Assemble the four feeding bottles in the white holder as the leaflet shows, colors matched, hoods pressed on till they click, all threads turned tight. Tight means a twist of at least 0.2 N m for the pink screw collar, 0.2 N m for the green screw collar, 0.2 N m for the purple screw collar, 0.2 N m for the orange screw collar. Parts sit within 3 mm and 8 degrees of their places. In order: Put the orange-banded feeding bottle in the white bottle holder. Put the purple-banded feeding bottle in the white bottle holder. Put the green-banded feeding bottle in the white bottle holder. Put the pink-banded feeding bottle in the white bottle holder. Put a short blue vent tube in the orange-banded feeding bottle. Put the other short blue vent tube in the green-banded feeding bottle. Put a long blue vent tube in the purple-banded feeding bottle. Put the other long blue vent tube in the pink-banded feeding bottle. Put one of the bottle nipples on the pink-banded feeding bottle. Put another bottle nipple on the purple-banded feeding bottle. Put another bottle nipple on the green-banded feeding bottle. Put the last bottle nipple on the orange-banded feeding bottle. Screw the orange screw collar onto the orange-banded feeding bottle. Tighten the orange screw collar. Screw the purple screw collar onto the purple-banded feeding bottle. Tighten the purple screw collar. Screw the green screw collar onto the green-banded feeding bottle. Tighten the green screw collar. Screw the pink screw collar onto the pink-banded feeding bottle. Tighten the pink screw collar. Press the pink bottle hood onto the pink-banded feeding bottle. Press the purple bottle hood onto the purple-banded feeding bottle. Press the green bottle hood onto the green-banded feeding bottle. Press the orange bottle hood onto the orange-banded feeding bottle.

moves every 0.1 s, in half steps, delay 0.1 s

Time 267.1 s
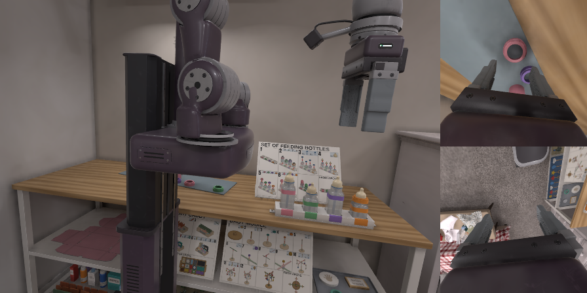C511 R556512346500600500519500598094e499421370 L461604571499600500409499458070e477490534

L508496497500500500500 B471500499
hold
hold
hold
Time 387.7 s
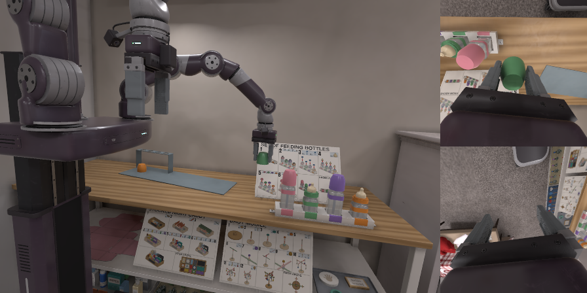C511 R468512364501600500519500598094e412421387 L551563495502600506407500538051e492468488

hold
L496498500
hold
hold
hold
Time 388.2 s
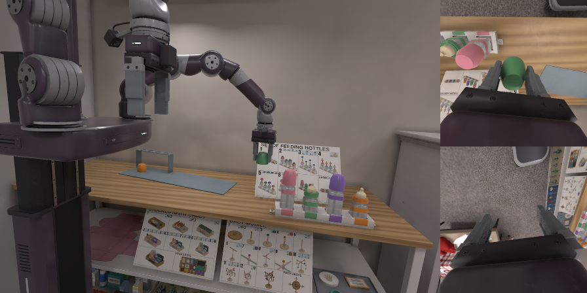C511 R468512364501600500519500598094e412421387 L551563496502600506407500538051e492467489

B506500500
B517500500
B530500501
B540499501
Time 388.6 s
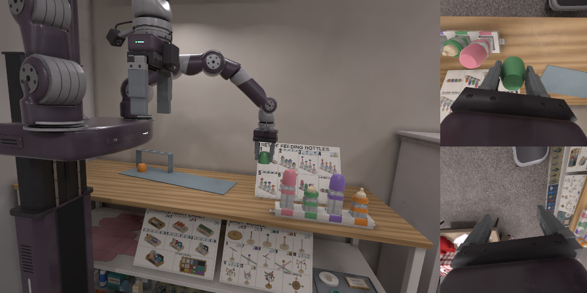C511 R470511364501600500519500598094e415421387 L553562495503600506407500538051e495467488

B549499501
B555499501
B558499501
B558499501
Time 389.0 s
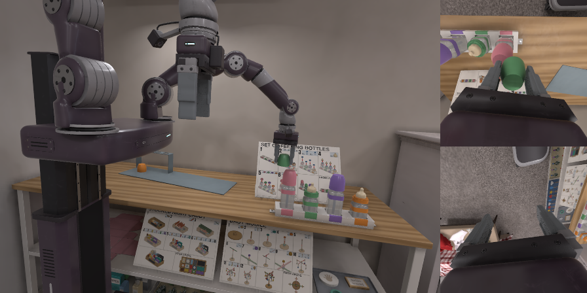C511 R494512359500600500518500598094e435421383 L576563491502600506407500537051e514467484

B555499501
B549499501
B541500501
B531500500
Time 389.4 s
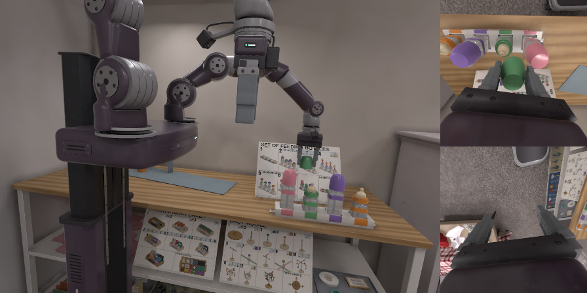C511 R516512355500600500518500598094e457421378 L598563487502600506407499537051e536467480

B519500500
hold
hold
hold
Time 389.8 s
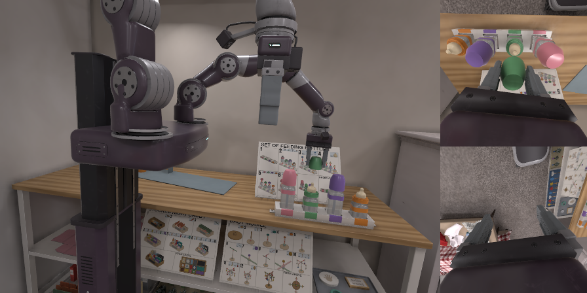C511 R523512354500600500518500598094e465421377 L605563486502600506407499537051e545467479

hold
hold
hold
hold
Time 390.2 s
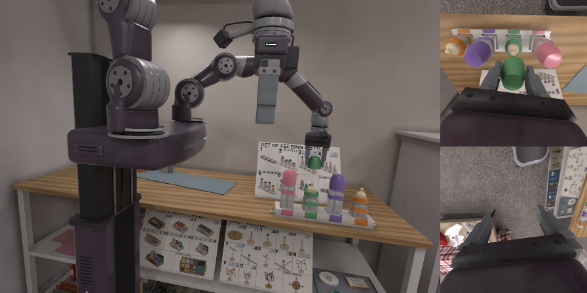C511 R522512354500600500518500598094e466421377 L604563486502600506407499537051e545468479

hold
hold
hold
hold
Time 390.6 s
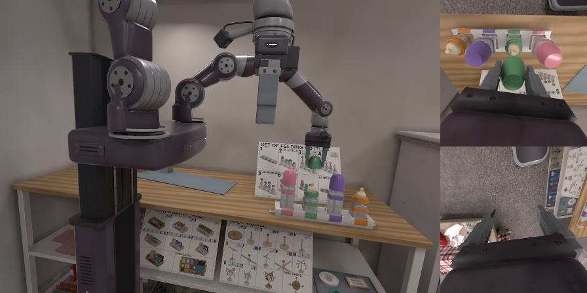C511 R522512354501600500518500598094e466421377 L604563486502600506407500537051e545467479

hold
hold
L497528495
L497556492
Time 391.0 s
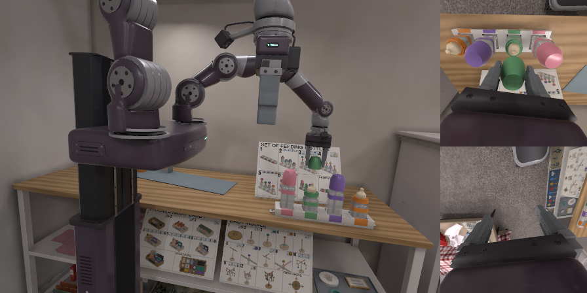C511 R522512354500600500518500598094e466421377 L604563486502600506407500537051e545467479

L497568492
L500562493
L497554495499502498500
L496542498
